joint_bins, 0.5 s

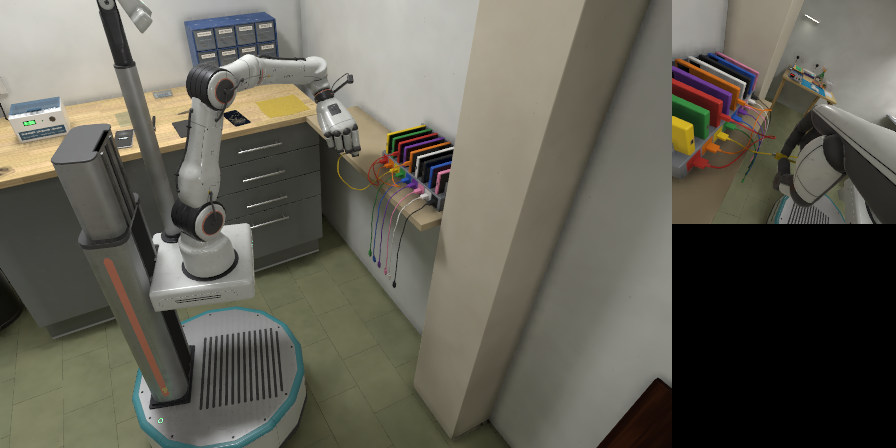R joints -43 14 92 -77 111 94, 545 218 999, 20 -7 -98, 19 -98 10, 0, tips 24 54 154, 26 76 156, 9 64 89, -14 61 80, -31 60 72. Torso joints 392. Base. Camera 271 -1060 1728, 13 78 -61, 98 -18 -1

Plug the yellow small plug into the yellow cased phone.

137 182 52 124 143 104 1 128 128 128 128 128 128 128 128 128 128 128 128 128 128 128 128 128 128 128
